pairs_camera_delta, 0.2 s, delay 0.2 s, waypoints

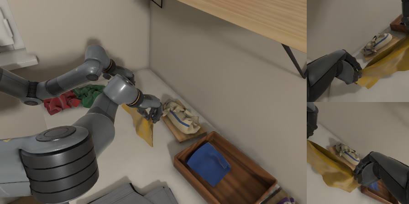R -17 58 812, 2 75 66, 85 -36 38, 0, tips 17 42 121, 24 57 124, 6 59 124, -13 54 121. L -122 -53 954, 0 76 65, -85 35 -40, 0, tips 18 -42 122, 24 -57 124, 6 -59 124, -13 -53 121. Camera 740, 3 -77 -64

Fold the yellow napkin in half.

R: position x=+0 y=+0 z=+0 grip=+1 thumb thumb_x=+2 thumb_y=+13 thumb_z=-5 index index_x=-1 index_y=-9 index_z=-3 middle middle_x=+0 middle_y=-6 middle_z=-2 ring ring_x=+0 ring_y=+0 ring_z=+0 | L: position x=+0 y=+0 z=+0 grip=+1 thumb thumb_x=+2 thumb_y=-14 thumb_z=-5 index index_x=-1 index_y=+9 index_z=-3 middle middle_x=+0 middle_y=+6 middle_z=-3 ring ring_x=+0 ring_y=-1 ring_z=+0
